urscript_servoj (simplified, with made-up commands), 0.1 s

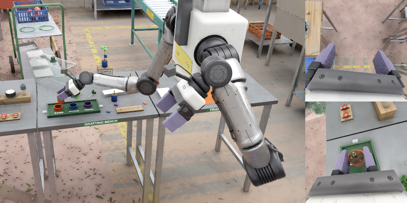R joints 13 9 22 77 32 -42 145, 594 -437 94, 84 -2 -55, -2 -100 -1, 35. L joints -11 57 63 140 -99 106 14, 301 482 527, 70 -1 -71, -9 -99 -7, 94. Torso joints 500. Camera 547 1211 1020, -23 -83 -51, -97 24 5
right: servoj([0.2264, 0.1500, 0.3915, 1.3497, 0.5523, -0.7286, 2.5363])
right: rq_move(160)
left: servoj([-0.1855, 0.9887, 1.0980, 2.4477, -1.7272, 1.8440, 0.2359])
left: rq_move(0)
set_torso([0.500])

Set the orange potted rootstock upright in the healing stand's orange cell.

right: servoj([0.2740, 0.0514, 0.4682, 1.2881, 0.3690, -0.5779, 2.6179])
right: rq_move(167)
left: servoj([-0.1856, 0.9875, 1.0980, 2.4492, -1.7262, 1.8443, 0.2371])
